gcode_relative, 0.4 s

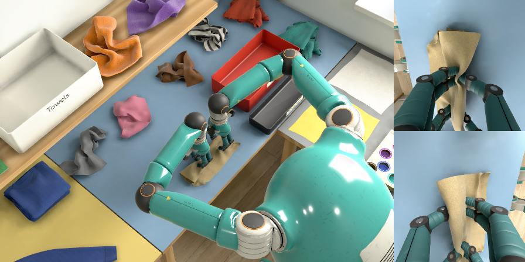R 469 -82 30, -1 0 -100, -100 0 1, 14, tips 0 -15 144, 12 17 146, -12 16 146. L 472 28 36, -2 -1 -100, 100 1 -2, 0, tips 0 6 143, 12 -8 146, -12 -8 145. Base. Camera -197 725 1614, 40 -41 -82, -76 -65 -4

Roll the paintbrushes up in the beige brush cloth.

T1 G91 G1 X0.0 Y0.0 Z0.0 A0.0 B0.0 C0.0 S0.2
